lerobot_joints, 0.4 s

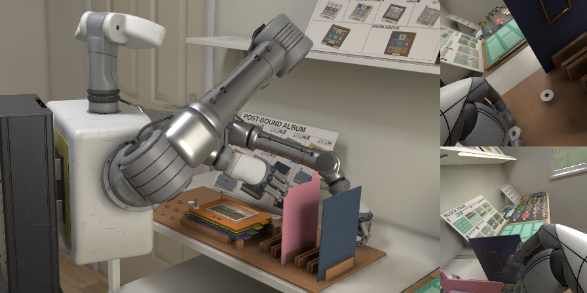R joints 127 13 -104 115 -102 97 33, 496 30 225, 74 20 -64, 29 -95 5, 12, tips 16 36 135, 25 65 135, 7 65 135, -12 66 131. L joints 76 34 -79 66 105 -44 -32, 771 69 14, 0 1 -100, -36 93 1, 11, tips 17 -32 123, 18 -70 124, 7 -47 80, -11 -44 71. Torso joints 672. Base. Camera -233 -1168 697, 41 87 -26, 91 -42 3
{"right_j1.pos": 127.1, "right_j2.pos": 13.1, "right_j3.pos": -104.5, "right_j4.pos": 114.7, "right_j5.pos": -102.1, "right_j6.pos": 97.5, "right_j7.pos": 32.7, "right_grip.pos": 12, "right_thumb_x.pos": 16.1, "right_thumb_y.pos": 36.1, "right_thumb_z.pos": 134.7, "right_index_x.pos": 25.2, "right_index_y.pos": 64.7, "right_index_z.pos": 135.2, "right_middle_x.pos": 6.6, "right_middle_y.pos": 64.7, "right_middle_z.pos": 135.0, "right_ring_x.pos": -11.7, "right_ring_y.pos": 66.0, "right_ring_z.pos": 130.9, "left_j1.pos": 75.5, "left_j2.pos": 34.1, "left_j3.pos": -79.2, "left_j4.pos": 65.8, "left_j5.pos": 105.1, "left_j6.pos": -44.4, "left_j7.pos": -32.2, "left_grip.pos": 10, "left_thumb_x.pos": 16.5, "left_thumb_y.pos": -31.6, "left_thumb_z.pos": 122.6, "left_index_x.pos": 17.8, "left_index_y.pos": -70.2, "left_index_z.pos": 124.0, "left_middle_x.pos": 6.6, "left_middle_y.pos": -46.9, "left_middle_z.pos": 79.7, "left_ring_x.pos": -11.0, "left_ring_y.pos": -43.6, "left_ring_z.pos": 71.1, "t1.pos": 672.1, "forward.pos": 0.0, "left.pos": 0.0, "turn_left.pos": 0.0}

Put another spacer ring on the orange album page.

{"right_j1.pos": 127.1, "right_j2.pos": 13.1, "right_j3.pos": -104.5, "right_j4.pos": 114.7, "right_j5.pos": -102.1, "right_j6.pos": 97.5, "right_j7.pos": 32.7, "right_grip.pos": 12, "right_thumb_x.pos": 15.9, "right_thumb_y.pos": 36.2, "right_thumb_z.pos": 134.6, "right_index_x.pos": 25.3, "right_index_y.pos": 64.8, "right_index_z.pos": 135.2, "right_middle_x.pos": 5.9, "right_middle_y.pos": 64.8, "right_middle_z.pos": 135.3, "right_ring_x.pos": -11.7, "right_ring_y.pos": 66.1, "right_ring_z.pos": 130.9, "left_j1.pos": 75.5, "left_j2.pos": 34.1, "left_j3.pos": -79.3, "left_j4.pos": 65.8, "left_j5.pos": 105.1, "left_j6.pos": -44.4, "left_j7.pos": -32.2, "left_grip.pos": 4, "left_thumb_x.pos": 17.0, "left_thumb_y.pos": -35.5, "left_thumb_z.pos": 122.7, "left_index_x.pos": 18.5, "left_index_y.pos": -66.6, "left_index_z.pos": 124.0, "left_middle_x.pos": 6.4, "left_middle_y.pos": -47.3, "left_middle_z.pos": 79.9, "left_ring_x.pos": -11.0, "left_ring_y.pos": -43.6, "left_ring_z.pos": 70.8, "t1.pos": 672.1, "forward.pos": -0.1, "left.pos": 0.0, "turn_left.pos": 0.0}
